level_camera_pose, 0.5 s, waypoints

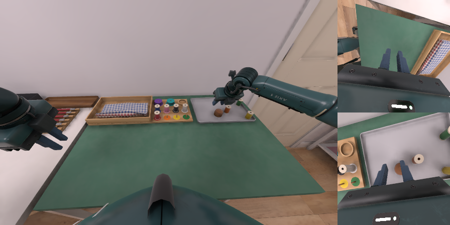R 261 355 477, -2 87 50, 100 -1 7, 34. L -324 285 190, -1 99 15, -4 -15 99, 18. Base. Camera 437, 0 66 75, 100 0 0
R565589369498587550600499507034 L419571298499599515496485599018 B500500500

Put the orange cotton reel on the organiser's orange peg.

R584591373498587550600499505034
